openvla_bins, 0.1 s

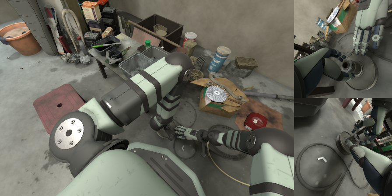R 233 242 745, 5 59 81, -78 -48 40, 24, tips 47 87 63, 22 118 85, 4 129 85, -15 122 82. L 122 155 762, 1 55 83, -65 63 -41, 50, tips 13 -8 104, 20 -71 106, 5 -70 105, -8 -34 56. Head 43 56. Camera 805, 0 -56 -83

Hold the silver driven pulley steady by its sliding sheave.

127 129 132 128 128 128 77 128 128 128 128 128 128 128 128 128 128 128 128 128 128 128 128 128 128 160 128 128 128 128 128 128 128 128 128 128 128 128 128 128
